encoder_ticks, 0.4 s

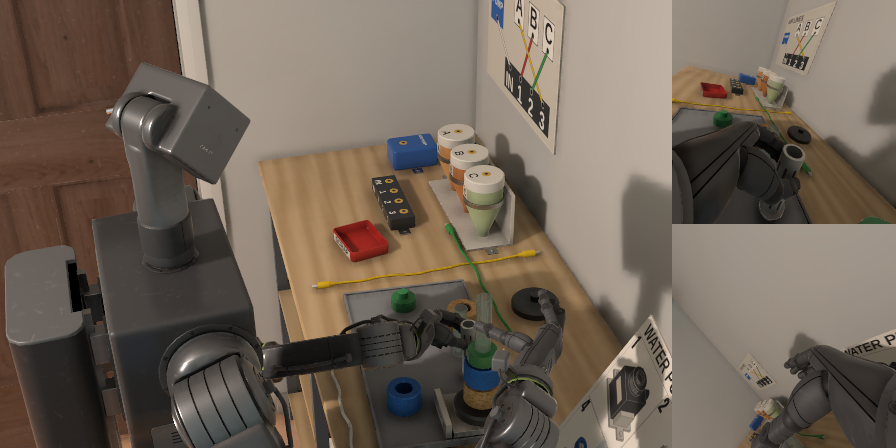R joints 19 29 -12 117 -87 42 -139, 488 -63 1164, -13 99 1, 98 13 15, 81, tips 13 -10 103, 18 89 104, 3 90 105, -11 90 102, -24 88 86. L joints 0 12 -23 112 -44 -68 130, 535 198 916, 85 -18 -50, -21 -98 0, 21, tips 13 -24 104, 20 -56 105, 6 -58 105, -8 -33 51, -17 -33 46. Torso joints 779. Camera -10 -1100 2014, 21 83 -52, 96 -27 -5
2259,2373,1906,3380,1053,2522,468,81,13,-10,103,18,89,104,3,90,105,-11,90,102,-24,88,86,2054,2184,1782,3318,1552,1275,3526,21,13,-24,104,20,-56,105,6,-58,105,-8,-33,51,-17,-33,46,779

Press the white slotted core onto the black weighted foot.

2259,2373,1906,3379,1053,2522,468,81,13,-10,103,18,89,104,3,90,105,-11,90,102,-24,88,86,2163,2212,1851,3313,1710,1264,3383,6,14,-36,100,19,-50,103,5,-50,103,-8,-33,49,-17,-33,44,779
